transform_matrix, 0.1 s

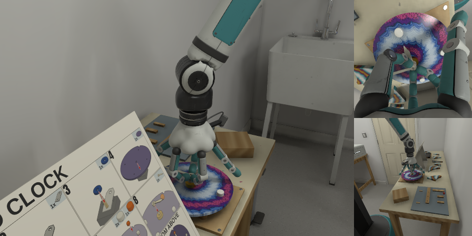R 484 331 60, 0 0 -100, -29 96 0, 12, tips 0 -13 133, 104 -34 137, 9 11 133, -8 12 132, -105 -34 135. Base. Camera 192 906 524, 45 -78 -43, -86 -50 1
matrix: -0.957 -0.292 0.005 0.484 -0.292 0.957 -0.003 0.331 -0.003 -0.005 -1.000 0.060; gripper: 0.012; thumb: 0.000 -0.013 0.133; index: 0.104 -0.034 0.137; middle: 0.009 0.011 0.133; ring: -0.008 0.012 0.132; little: -0.105 -0.034 0.135
base: 0.000 0.000 0.000

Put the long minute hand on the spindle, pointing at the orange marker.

matrix: -0.955 -0.295 0.007 0.484 -0.295 0.955 -0.005 0.332 -0.005 -0.007 -1.000 0.058; gripper: 0.010; thumb: 0.000 -0.012 0.132; index: 0.108 -0.035 0.133; middle: 0.008 0.010 0.132; ring: -0.008 0.011 0.132
